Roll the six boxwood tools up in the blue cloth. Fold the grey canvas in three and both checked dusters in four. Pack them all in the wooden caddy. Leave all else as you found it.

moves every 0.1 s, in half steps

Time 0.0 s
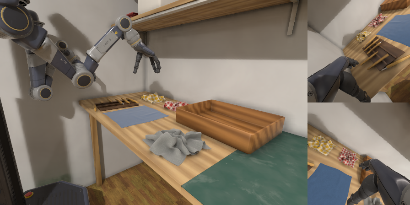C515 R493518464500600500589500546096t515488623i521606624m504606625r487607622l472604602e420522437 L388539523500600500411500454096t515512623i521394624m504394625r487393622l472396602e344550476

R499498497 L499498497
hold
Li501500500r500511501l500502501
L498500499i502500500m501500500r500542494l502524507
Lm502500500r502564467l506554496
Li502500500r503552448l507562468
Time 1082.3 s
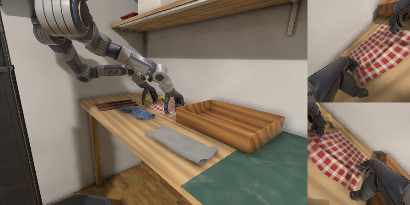C515 R529572467498600498574502567068t515507624i521591625m504588625r487586621l472589609e442488440 L496572509498600498413497450075t515497625i521409626m504406625r487408621l472405607e396526506

R504500502t500504500m500495500r500495500l500496500 L506498501t500492499i500509499m500512500r500512500l500512502
R504500502t500503500i500495500m499496500l500498499 L505498503t500490500i500512500m500512500r500511500l500514501
R504500502t500502500l500499500 L505500503t500490500i500512500m500512500r500505500l500508500
R504498500t500510499i500496499m500496499 L506500501503500499500t500496500i500503500m500502500r500503500l500503500
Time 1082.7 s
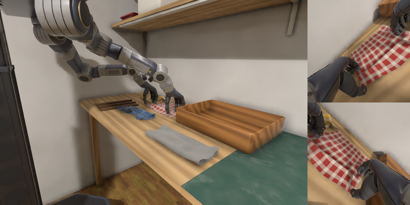C515 R529572468498600498574502567054t515512624i521581625m504581625r487581621l473583609e443488440 L497572510498600498413497450050t515486625i521422625m504421626r487422621l472421609e397525506

R506498501t500501500i500498500m500499500 L506498501t501485498i500507499m500504499r500502500l500502500
R505498503t501508499i500494500m500497500 L506498501t500497500i500502500m500502500
R504500502t500496500i500501500m500501500 L505498503t500495500i500504500m500504500
R504500502t500497500 L505500503t499504500i500499500
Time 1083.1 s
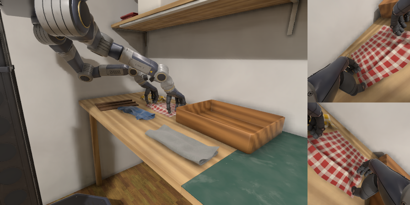C515 R531572469498600498574502567045t515518624i521577625m504579625r487581621l472582609e444488440 L499572511498600499413498450038t515478624i521426625m504424625r487424622l472422609e398525506

R504498502m500501500 L504500500i500499500
R504498502e511498501 L504498500t500502500
R502500501503500499500e511498501 L504498500501500498500
R503500499 L503498499
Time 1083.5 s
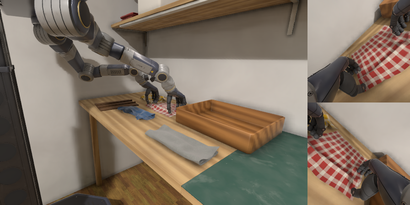C515 R531572470499600499574502567051t515514624i521579625m504580625r487581621l472582609e445487441 L500572512498600499413498450040t515481624i521425625m504426625r487424622l472422609e399524506

L501498498
R501500498 L501500498
R499502497 L501502498
R499506497501500498500 L500506500
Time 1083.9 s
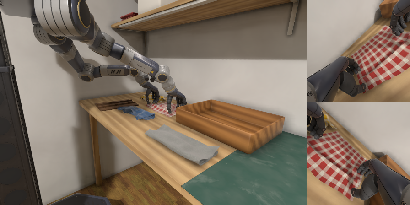C515 R532572470499600499574501567051t515514624i521579625m504580625r487581621l472582609e446488440 L500572512499600499413499450040t515481624i521425625m504426625r487424622l472422609e399524506

R499510497 L498508499
R498512499 L499510497499500502500
R499510497 L499510497
R499510497 L499508497
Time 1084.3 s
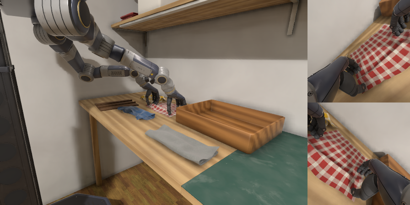C515 R532575470500600500574501567051t515514624i521579625m504580625r487581621l472582609e446490440 L500575512498600499413498450040t515481624i521425625m504426625r487424622l472422609e400525506

L499506497
hold
Lm500499500
Rm500501501
Rt500498501i500502501m500503501r500501500l500502500 Lt500503500i500498500m500497500r500498500l500498500
R498504495m500504501 L497502496500500500500i500497500m500496500
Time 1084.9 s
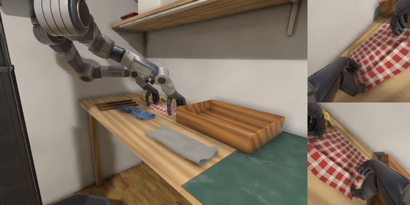C515 R532575470500600500574500567051t515514624i521580625m504579625r487581621l472582609e446490440 L500575512498600499413498450040t515481624i521425625m504426625r487424622l472422609e400525505

R496504494t500495500i500504500m500506501r500503500l500504500 L495502496501500498500t500504500i500495500m500494500r500496500l500496500e494500504
R495504493m500506501 L494502495t500503500i500494500m500494501
R495504493t500493499i500504499m500507500r500504500l500503500 Lt500504500i500493500m500493501r500496500l500496500
R496504494t500494500i500503500m500507500l500502500 L495500496t500505500i500494500m500493501
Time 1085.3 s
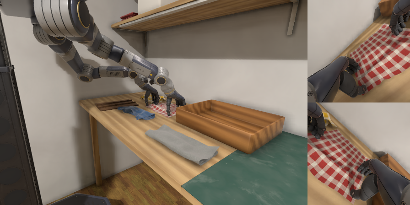C515 R531575469500600500574500567059t515510624i521584625m504583625r487584621l472587609e445490440 L500575512499600500413499450049t515485624i521420625m504421625r487420621l472419609e398525506

R496504494t500496500i500503500m500508500r500504500l500503500 L494500495t500505500m500492501r500496500l501496500
R494504495i500503500m500507500 L494502495m500493500
R494504495t500498500i500504500m501508500r500504500l500503499 L495502496t500504500i500498500m500492500r500496500l500496500
R494502495t500497500m501507501 L495502496r500497500l500497500
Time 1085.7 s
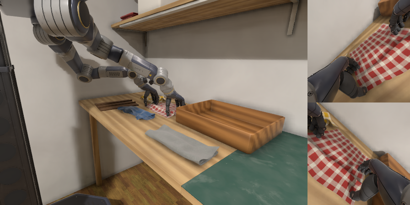C515 R531575469500600500574500567068t515505624i521587625m504590625r487588621l472589609e444491440 L499575511499600500413499450060t515490624i521416625m504414625r487416621l473414609e397526506

Rt501495500i500504500m501507501r500504500l500505498 L495502496t500504500i500497500m499493500r500496500l500496500
R495504496m500505501l500503499 L494500495500500500500t500504500i500497500m499494501r500496500
R495504493t500496500i500504500m500505500r500504500l500504498 L494500495t500504500i500496500m499494501r500496500l500497499
R495504493t500498500 L495502496t500504500m500495501r500496500l500497499
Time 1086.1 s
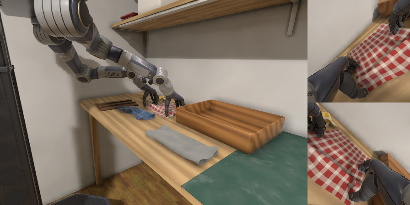C515 R530575468500600500574500567078t515501624i521592625m505596625r487592621l473592608e443491440 L498575510500600500413500450070t515494624i521412625m503407625r487412622l473410609e396527505

R495504496 L495502496i500498500m500497500
Rm499500500 Lm500498500
Rm499499501l499503499 Lm501500500
Rm499498501 Lm501501500
